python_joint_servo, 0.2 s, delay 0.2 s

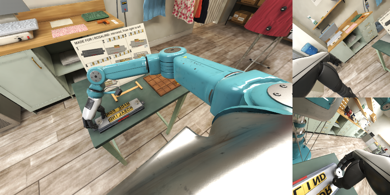R joints 78 23 -89 83 106 -61 -61, 440 -15 42, 0 0 -100, -36 93 0, 35, tips 15 22 124, 24 71 126, 7 71 125. L joints 104 56 -51 94 75 -105 30, 503 352 420, 0 0 -100, -100 0 0, 96, tips 15 12 123, 21 -106 124, 4 -106 125. Torso joints 331. Base. Head -38 52. Camera 119 -47 520, 49 -38 -79, -61 -79 0
right.servo_j([1.369, 0.404, -1.553, 1.451, 1.856, -1.062, -1.058])
right.gripper.move(0.035)
right.move_thumb(0.015, 0.022, 0.124)
right.move_index(0.024, 0.071, 0.126)
right.move_middle(0.007, 0.071, 0.125)
left.servo_j([1.814, 0.983, -0.882, 1.639, 1.305, -1.834, 0.525])
left.gripper.move(0.096)
left.move_thumb(0.015, 0.012, 0.123)
left.move_index(0.021, -0.106, 0.124)
left.move_middle(0.004, -0.106, 0.125)
torso.move(0.331)
base.move(0.000, 0.000, 0.000)
head.move(-0.660, 0.906)

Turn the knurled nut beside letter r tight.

right.servo_j([1.399, 0.043, -1.541, 0.923, 1.926, -1.674, -1.980])
right.gripper.move(0.034)
right.move_index(0.024, 0.072, 0.126)
head.move(-0.658, 0.905)
